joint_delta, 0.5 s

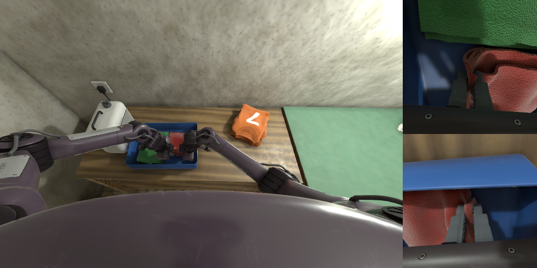R joints 24 3 -52 68 -44 -58 4, 432 82 24, 13 20 -97, -99 1 -13, 10. L joints 53 45 -95 88 -42 -19 31, 436 161 25, 13 -21 -97, 99 -1 14, 7. Torso joints 846. Base. Head 0 60. Camera 122 2 780, 50 0 -87, 0 -100 0

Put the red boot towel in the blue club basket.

R500485518466481508497515 L497479501467476523505511 B500500500 E500500
